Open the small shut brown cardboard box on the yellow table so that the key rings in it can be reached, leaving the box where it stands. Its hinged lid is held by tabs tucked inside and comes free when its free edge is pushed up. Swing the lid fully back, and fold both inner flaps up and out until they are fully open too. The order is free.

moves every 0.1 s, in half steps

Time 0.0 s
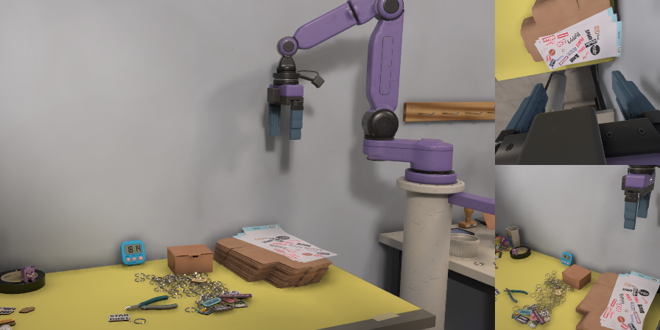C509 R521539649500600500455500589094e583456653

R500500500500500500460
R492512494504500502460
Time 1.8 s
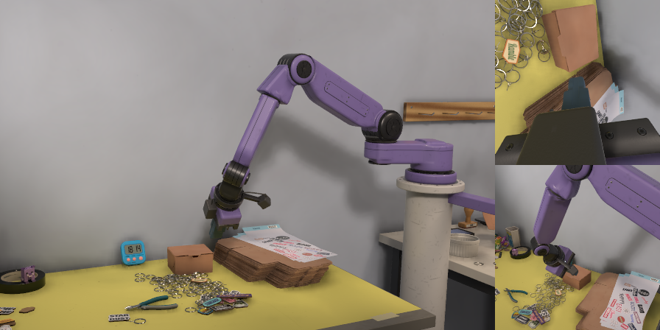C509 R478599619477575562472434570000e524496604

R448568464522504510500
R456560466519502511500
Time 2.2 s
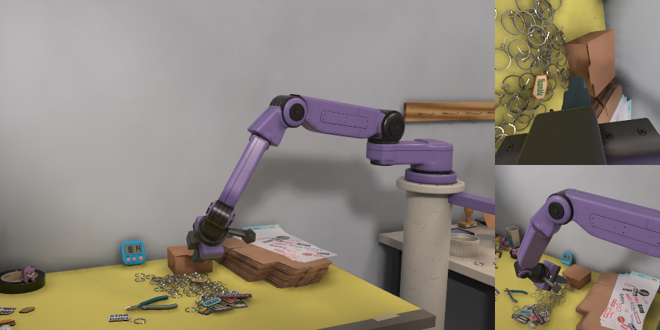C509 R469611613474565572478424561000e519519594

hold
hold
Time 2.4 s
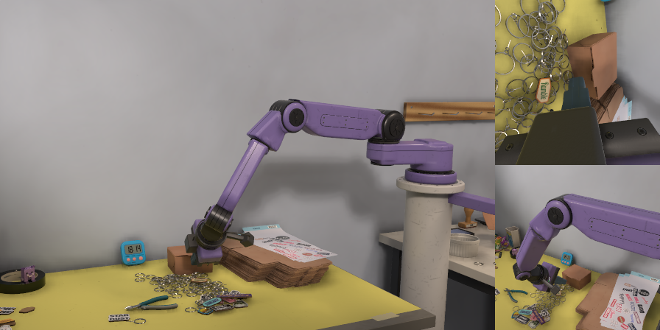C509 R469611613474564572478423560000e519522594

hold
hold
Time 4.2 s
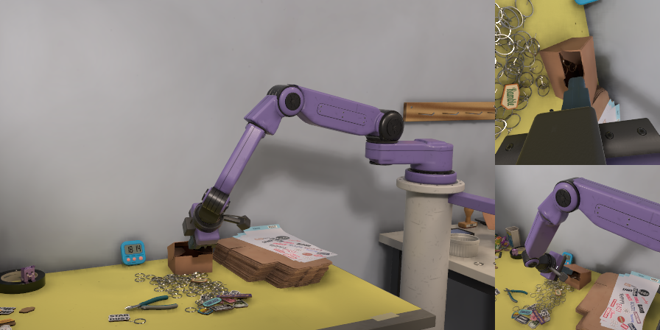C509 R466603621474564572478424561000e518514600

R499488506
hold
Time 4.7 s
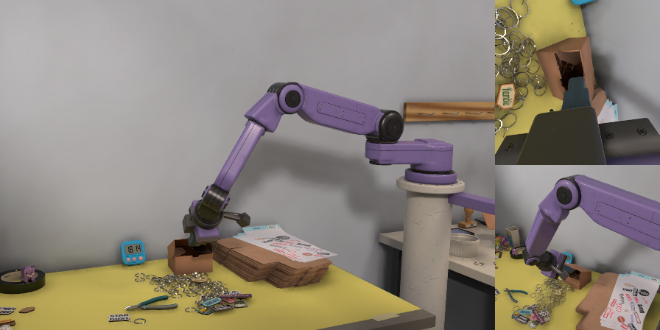C509 R466602622474564572478424560000e518512601

R495522511
R495526515502500501500
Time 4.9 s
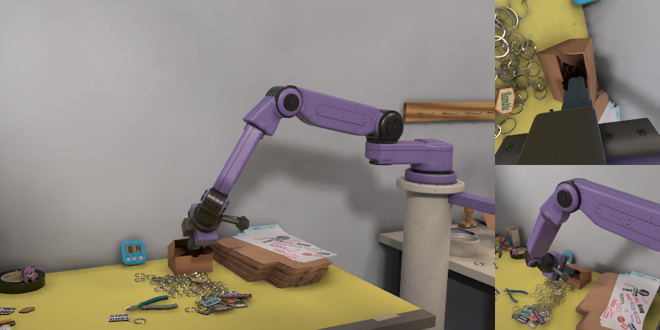C509 R466605624474564572478423560000e517514601

R495524515504498502518
R493512514505500503500
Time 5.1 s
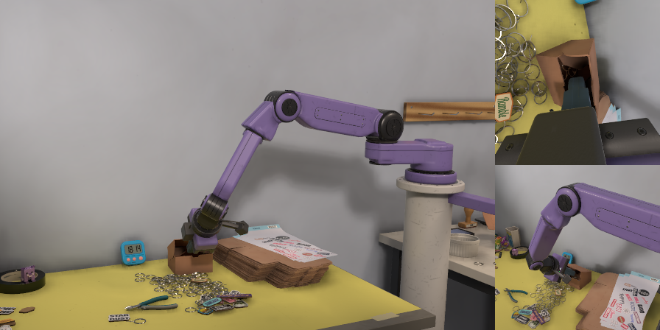C509 R465608625473563573478422559000e516517602

R493502514505500503525
R497494512505500503500
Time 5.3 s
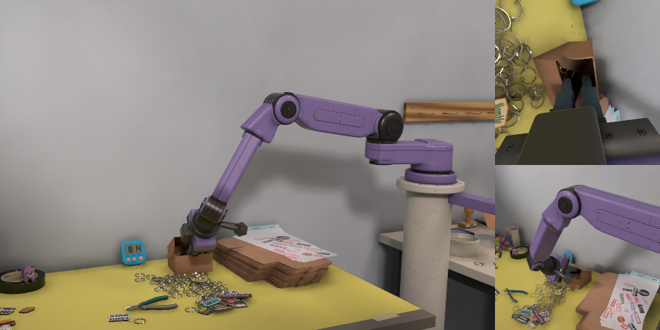C509 R464607627472561574479421557024e516518602

R498492508505500503517
R500494504504500502500
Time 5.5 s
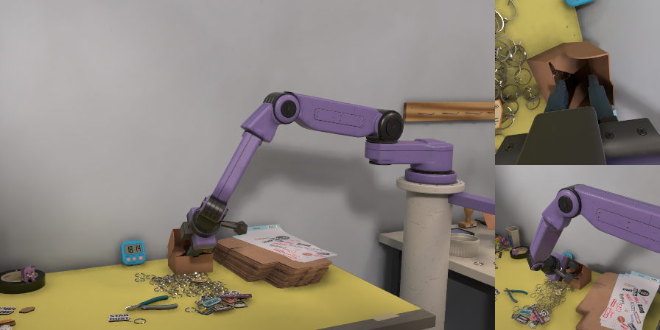C509 R464606627472559575480420556032e516518602

R498498504502500501508
R497496505
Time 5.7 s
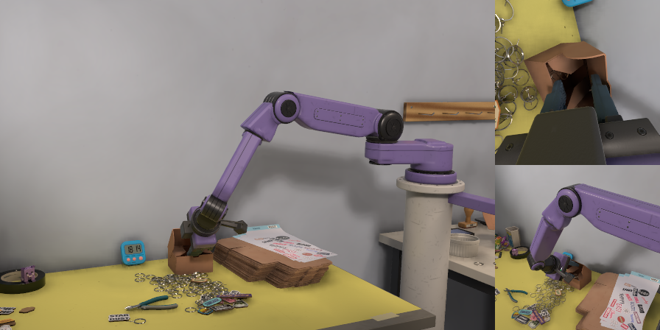C509 R464605628472559576480419555039e516518602

R498498504500500500507
R497496505
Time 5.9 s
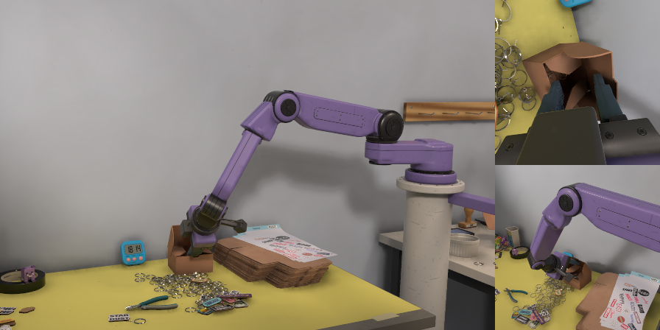C509 R464605628472559576480419555045e516517603

R498496504500500500508
R499496506498500499500
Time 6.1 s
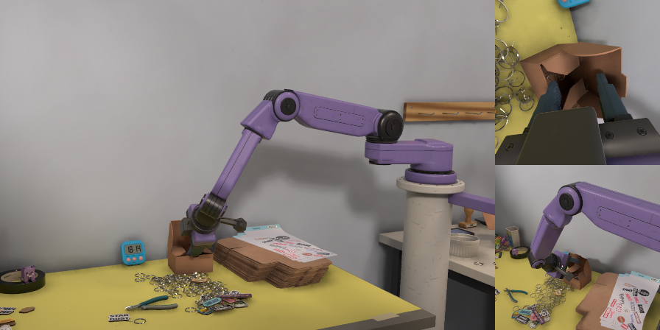C509 R463604629472559576480419555053e516516603

R500498504496500498507
R499496506496500498500
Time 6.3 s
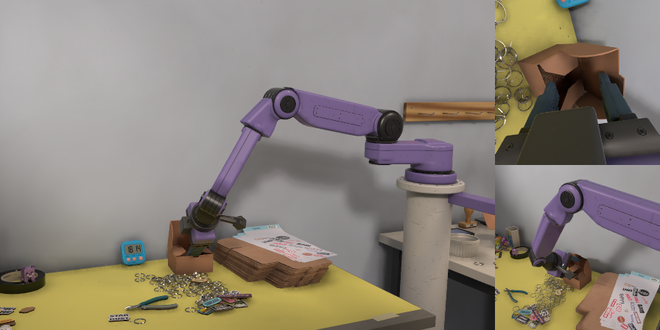C509 R463604629472560575480420556060e516515604

R497498505495500497508
R497496505493500497500
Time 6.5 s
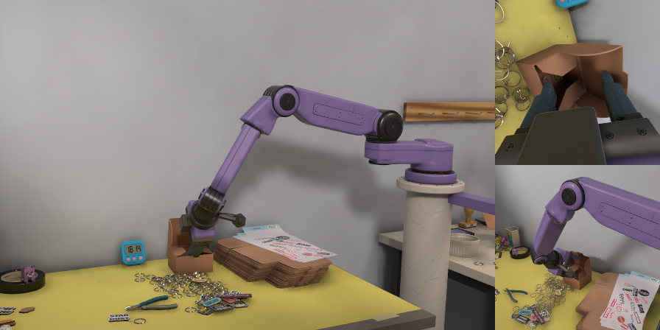C509 R463603630472561574479421558067e516514605

R497498505493500497507
R497498507491500496500
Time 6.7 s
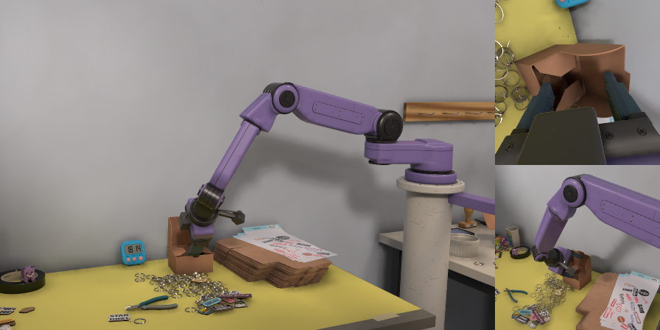C509 R463603631473564572478424560074e516512606

R497500507489500495506
R498500508488500497500
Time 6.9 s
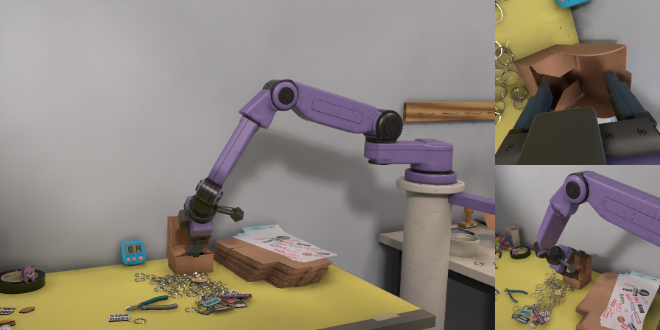C509 R462603631475568569476427564079e515511608

R497502507486500496505
R496502509485500495500
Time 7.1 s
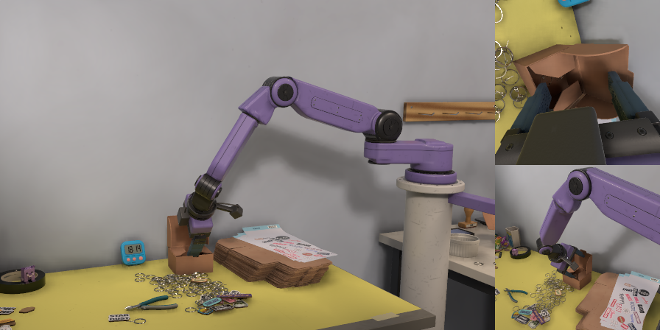C509 R462603632476572565475431568084e515509610

R496504509483500494505
R498504510481500493500
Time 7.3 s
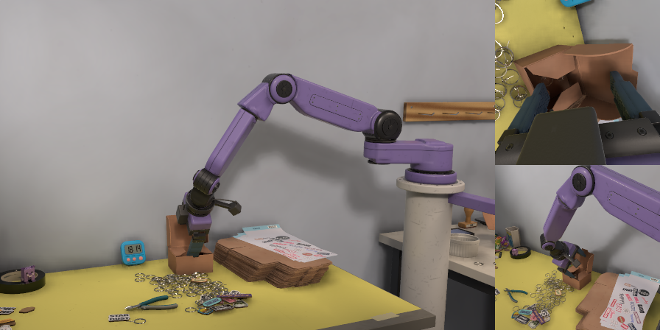C509 R462603633478577560474436572089e515507613

R498504508479500492504
R497506507477500492500
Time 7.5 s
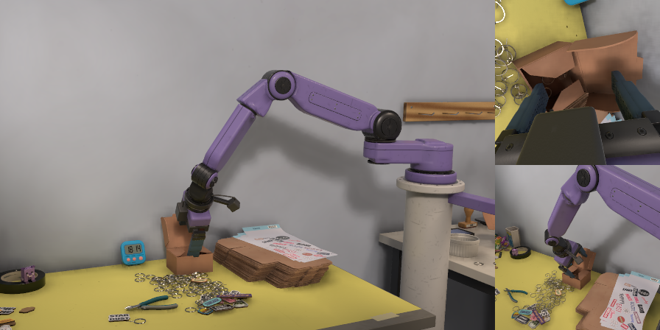C509 R462604634480582553472443577093e514505616

R496508509477500492500
R496510509477500492500
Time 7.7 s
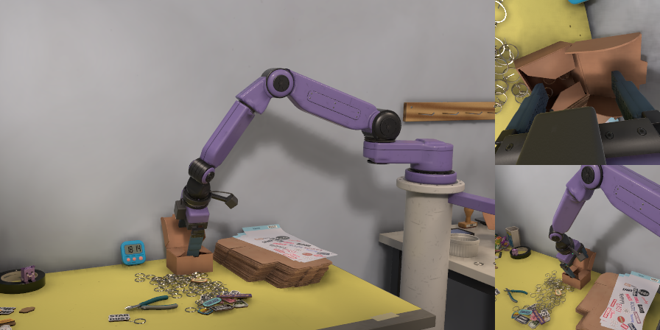C509 R461605635483587546470451582093e514504620

R496508505479500492500
R498504504
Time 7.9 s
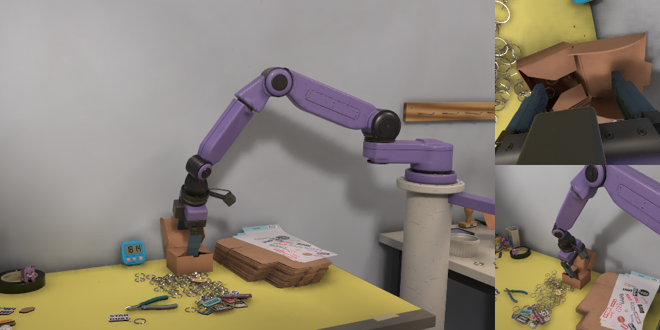C509 R461606636485591540469458585093e513504623

R499502502496500498500
hold
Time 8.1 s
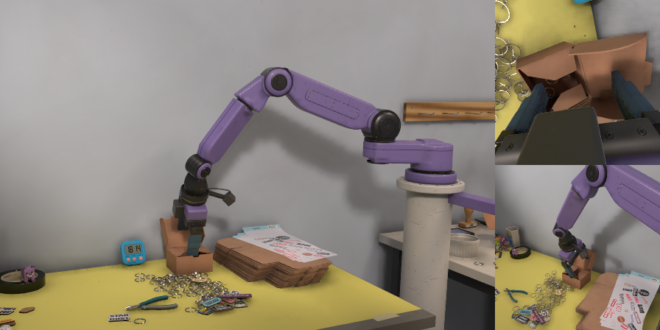C509 R461606636485591539468458585093e513504623

R500500500
hold
R500498500498500499460
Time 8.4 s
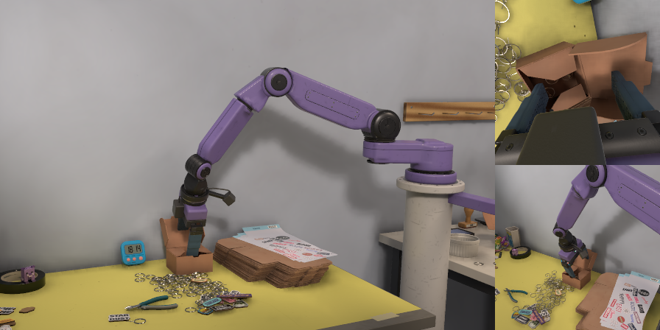C509 R461606636486591539469458585093e513504624

R503486499490500498460
R504476495481500493460
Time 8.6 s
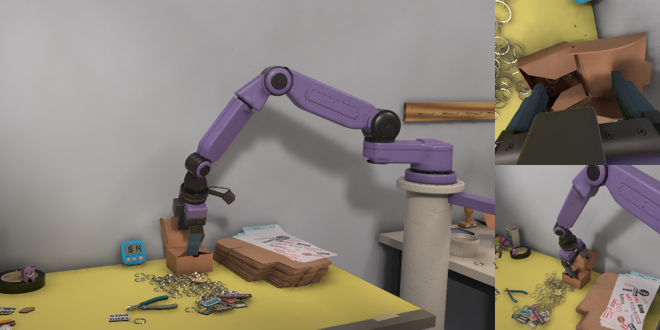C509 R461604636486592536468461587093e514502625

R509482480475500488500
R512494470473506492460
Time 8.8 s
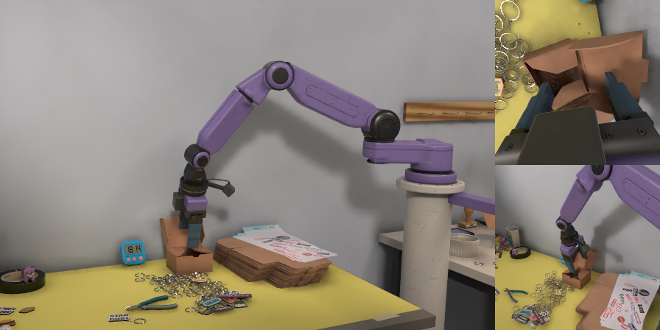C509 R462602635489595530467468589076e514500627

R508498479479542503460
R503500493487580514460
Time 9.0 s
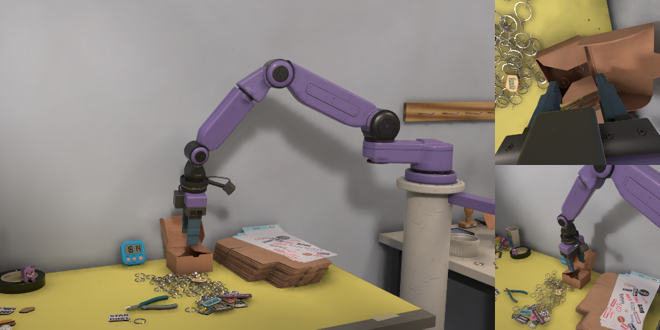C509 R463602631493598520479479596053e514499628

R501500498491598520460
R500500500492600521460
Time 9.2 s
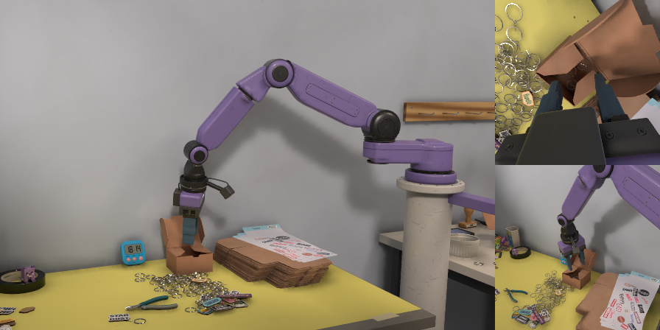C509 R463602631493598519517482597033e514499628

R500500500492600521468
R501500498492602521500
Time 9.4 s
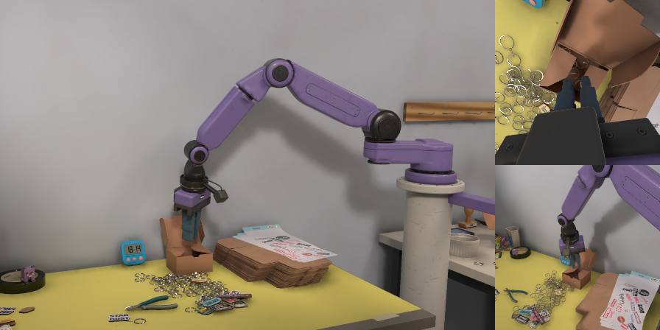C509 R463602631493598519544486588013e514498627

R500500500492602521500
R500500500493594519500
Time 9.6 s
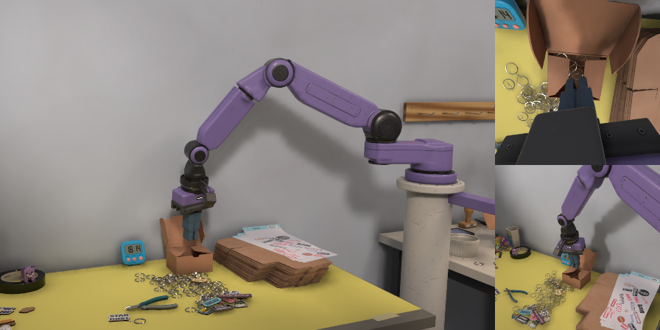C509 R463602631492598520581495558000e515498626

R500500500495558511500
R500500500498520504500
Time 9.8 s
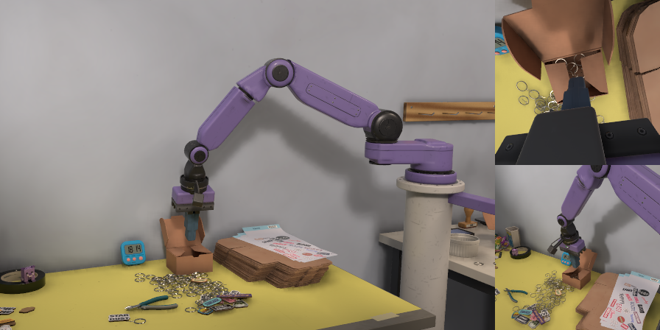C509 R463602631493598520593500536000e515498626

hold
hold
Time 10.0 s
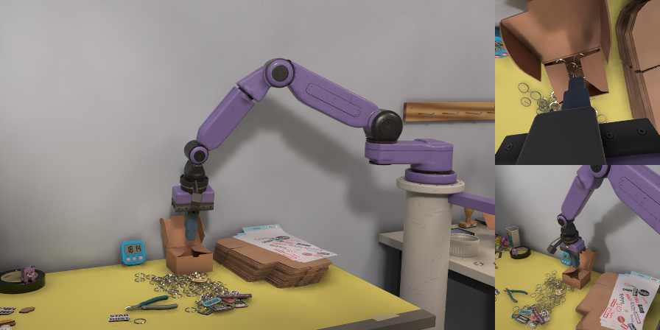C509 R463602631493598520594500535000e515498626

hold
hold
R498520504500492500500
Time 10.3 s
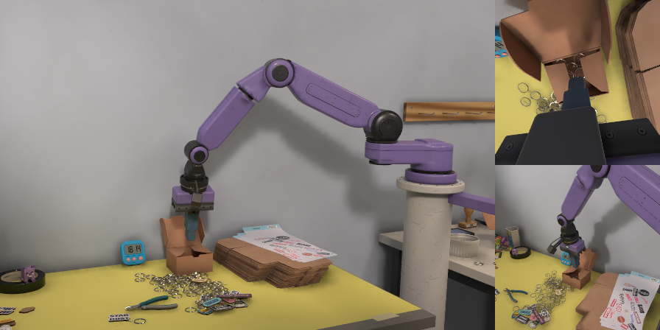C509 R463602631492598520593500536000e515498626

R496538505500484500500
R496544503500488500500
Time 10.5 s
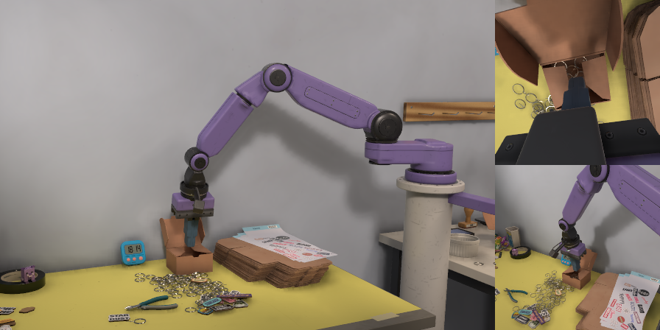C509 R462607631491598519591500541000e513501626

R498540499
R500534500500498500500
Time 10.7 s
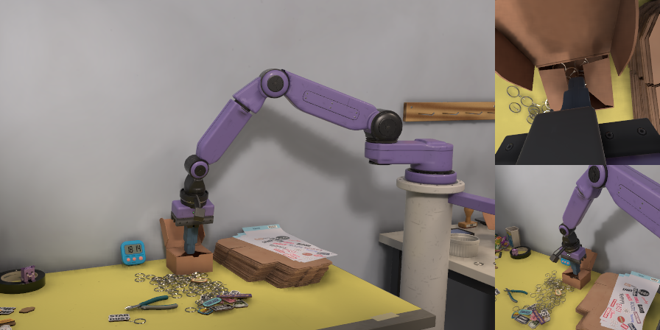C509 R462612631491598519591500542000e512505626

R500526500
R500518500
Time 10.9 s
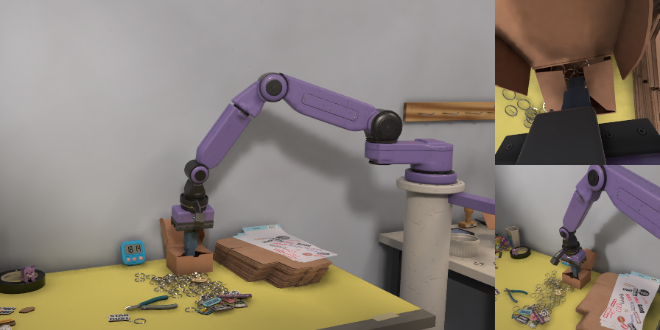C509 R462614632491598519590500543000e511507626

R500512500
hold
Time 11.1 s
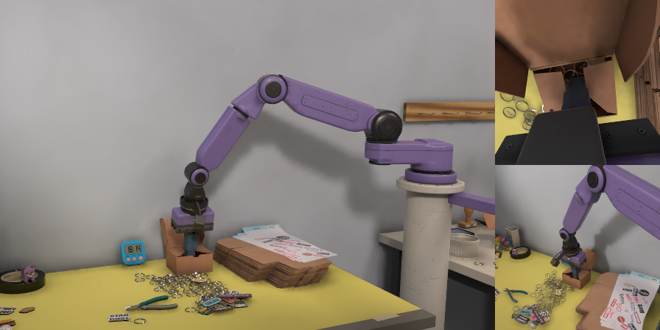C509 R462615632491598519590500543000e511508626

R500498500500500500510
R500494500
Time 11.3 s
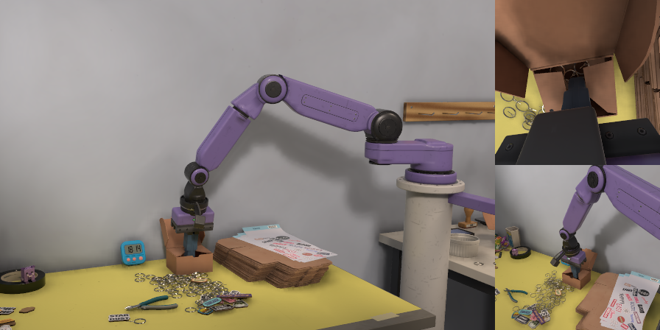C509 R462615632491598519590500543000e511508626

R500494500
R500496500
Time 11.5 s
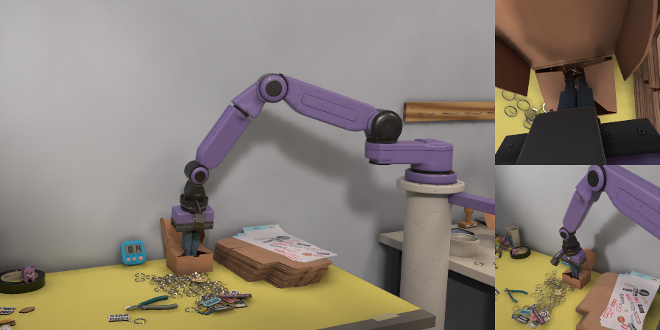C509 R462614632491598519590500543006e511507626

R500496500
R500496500
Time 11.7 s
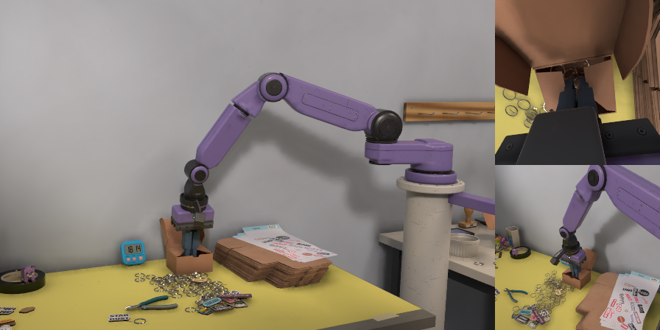C509 R462614632491598519590500543008e511507626

R500494500
R500492500
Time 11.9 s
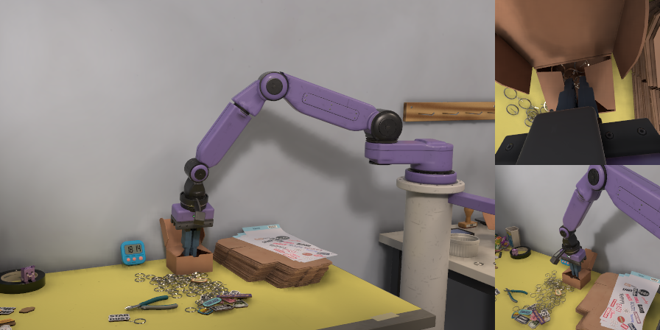C509 R462613632491598519590500543009e511506626

R500492500500500500505
R502492501
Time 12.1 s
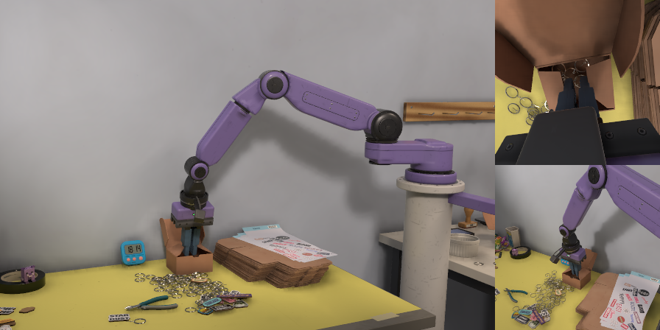C509 R462612632491598519590500543010e512505626

R502490501500500500508
R500488500
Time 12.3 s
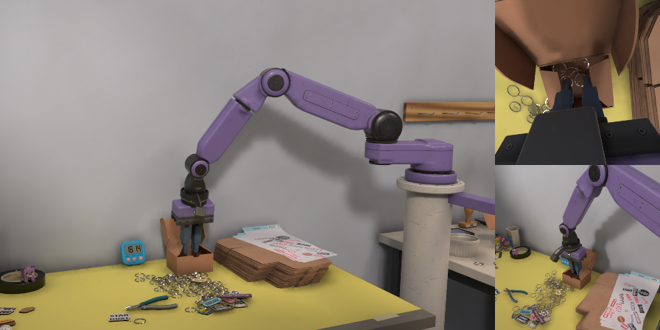C509 R462610632491598519590500543017e512504626

R500494500498500499507
R500492500
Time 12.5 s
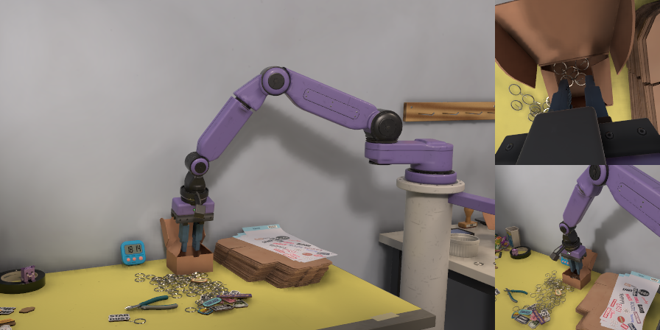C509 R462609632491598518590500543023e512503626

R500494500500500500508
R500492500
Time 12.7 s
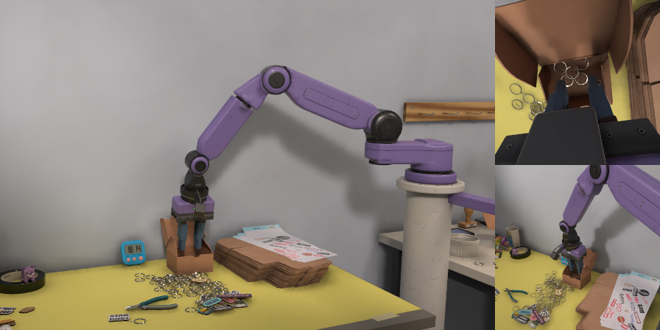C509 R463608632491598519590500543031e513503627

R500494500500500500508
R501492498
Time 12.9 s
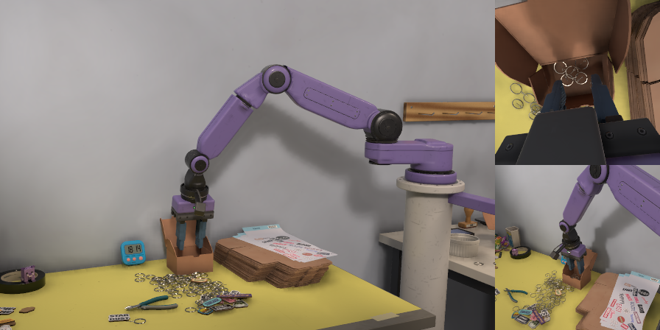C509 R463608632491598519590500543039e513502626

R501490498500500500509
R499490497
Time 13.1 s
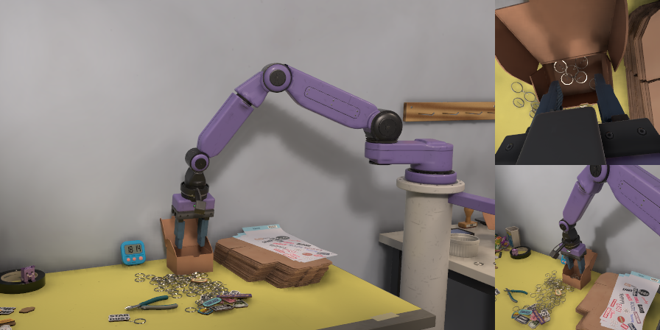C509 R463606631491598519590500543048e513501626

R498492499500500500507
R500494500
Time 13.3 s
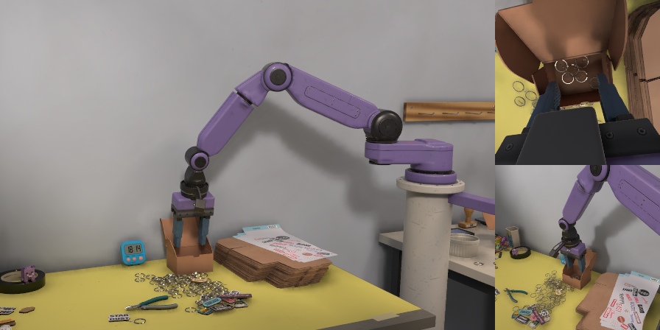C509 R462606631491598519590500543055e513501626

R501496498500500500508
R501496498
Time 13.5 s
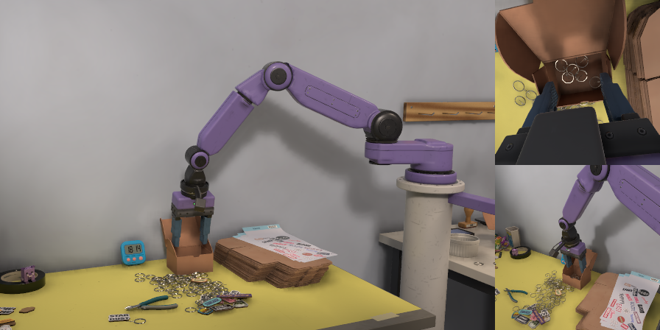C509 R463605631491598519590500543063e514500626

R500496500500500500509
R500496500
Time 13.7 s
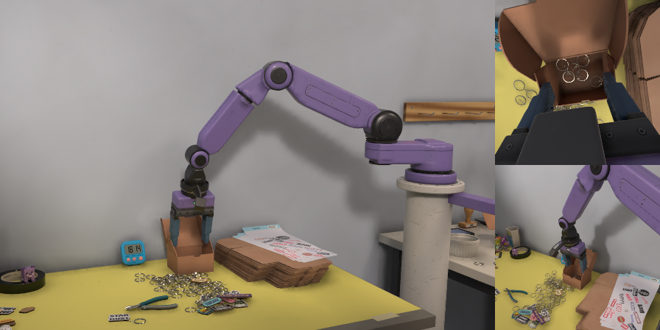C509 R463605631491598519590500543072e514500626

R501498498500500500506
R501498498
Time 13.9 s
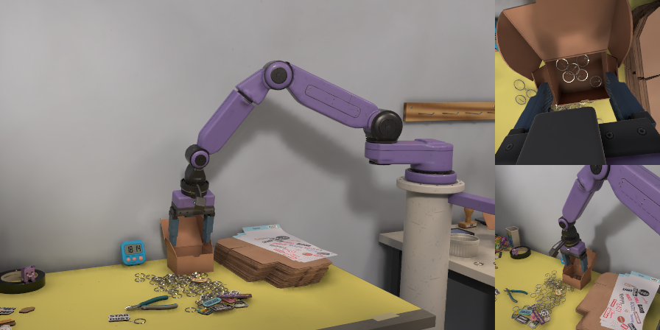C509 R463605631491598519590500543078e514500626

R500498500500500500508
hold
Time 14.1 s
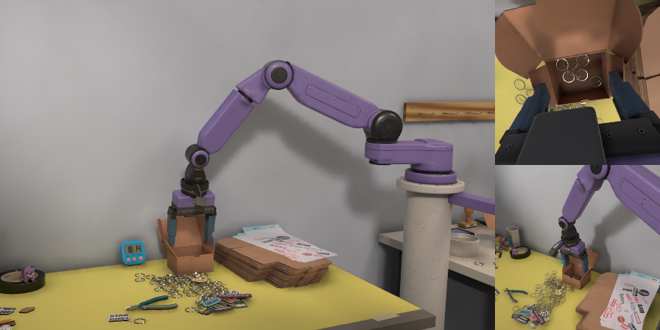C509 R463604631491598519590500543086e514500626

R500500500500500500506
hold
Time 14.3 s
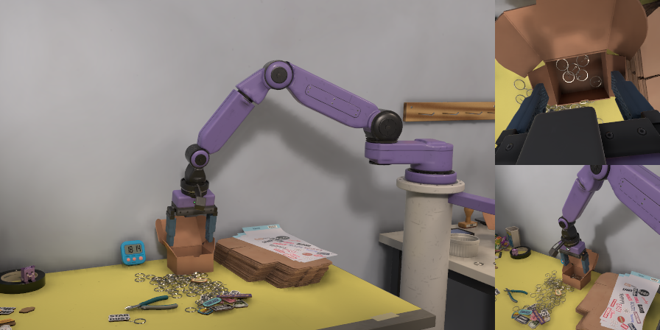C509 R463604631491598519590500543092e514500626

hold
hold
R504480497
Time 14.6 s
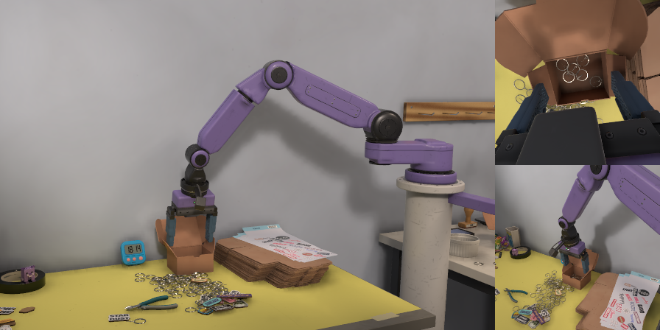C509 R463604631491598519590500543092e514500626

R506456492e516468503
R511438477
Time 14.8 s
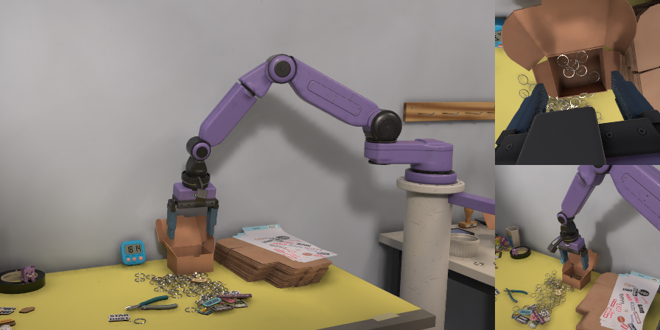C509 R463600630491598518590500543092e516496626

R518432462
R524432445
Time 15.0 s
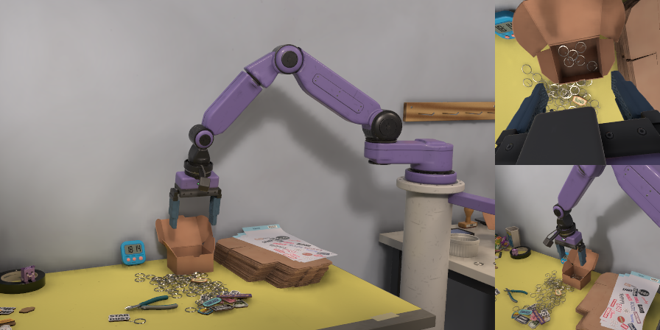C509 R465592626491598518590500543092e519490624

R528436440
R526450450
